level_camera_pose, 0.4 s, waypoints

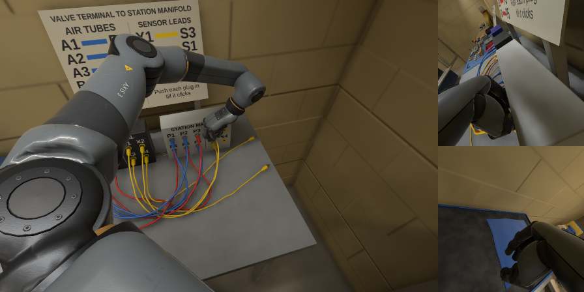R 541 335 -94, -1 100 0, 83 1 -55, 23, tips 17 27 123, 25 66 124, 6 66 125, -13 40 67. L -15 541 542, -3 100 9, 94 -1 34, 6, tips 16 -36 123, 25 -60 125, 6 -57 125, -14 -43 57. Base. Head 35 48. Camera 651, 0 74 67, 100 0 0
R635584227499600500583501445023t500500500i500500500m500500500r500500500 L496635385497600509594499534006t500500500i500500500m500500500r500500500 B500500500 E500500

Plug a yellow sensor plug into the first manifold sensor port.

R635584227499600500583501445022m500501500 L496636385498599510594499534000t504481493i499514495m500512495 E495500
